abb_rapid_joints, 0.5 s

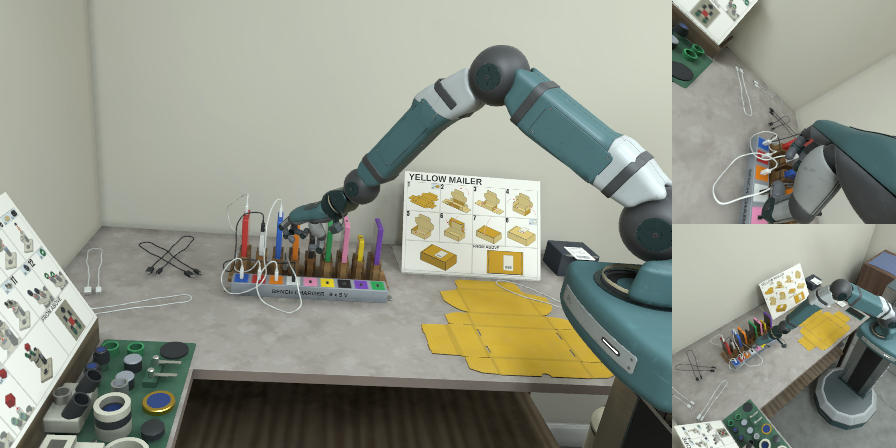R joints 42 53 89 -9 -16, 574 -449 174, 2 -25 -97, 87 -47 14, 22, tips 16 21 106, 17 73 108, 7 43 74. Torso joints 767. Base. Camera 616 741 707, -9 -93 -37, -99 6 10
MoveAbsJ [41.6,53.2,89.4,-8.9,-16.5], vmax, fine, tool0;
g_MoveTo 21.8;
Set_thumb [16.4,21.3,106.0];
Set_index [16.5,72.7,107.8];
Set_middle [6.6,43.4,73.7];
Set_torso [767.3];
Set_base [0.0,0.0,0.0];

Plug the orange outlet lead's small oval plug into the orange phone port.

MoveAbsJ [41.4,61.3,85.2,-12.6,-31.5], vmax, fine, tool0;
g_MoveTo 21.9;
Set_thumb [16.5,20.7,106.0];
Set_index [16.5,72.6,107.8];
Set_middle [6.6,43.6,73.4];
Set_base [0.1,0.0,0.0];
